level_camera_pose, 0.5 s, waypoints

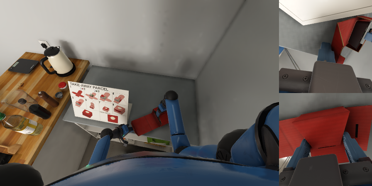R 173 832 351, -6 100 -3, 90 7 43, 76. L -39 875 240, 69 65 33, 58 -76 28, 0. Base. Camera 1753, 0 85 53, 100 0 0
R543708338494600497590507543076 L490719310569565533558424528000 B500500500

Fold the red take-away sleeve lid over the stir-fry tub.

R542709337500600500590500543094 L498701314
